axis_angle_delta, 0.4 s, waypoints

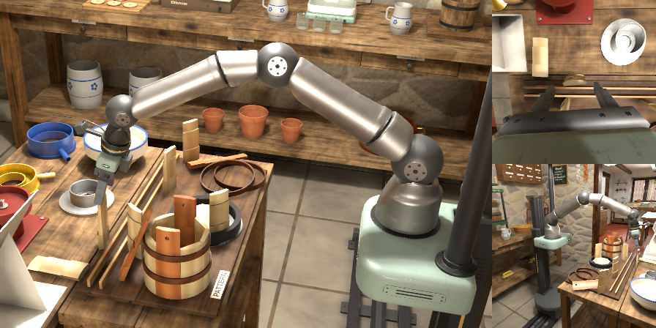R 762 89 163, 26 2 -97, 9 -100 0, 76. Base. Camera 187 1356 1042, 15 -85 -50, -98 -20 4

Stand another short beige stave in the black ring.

position: 1.1 0.1 -4.1; rotation: 0.41 -0.13 0.90 0.1
base: 0.0 0.0 0.0
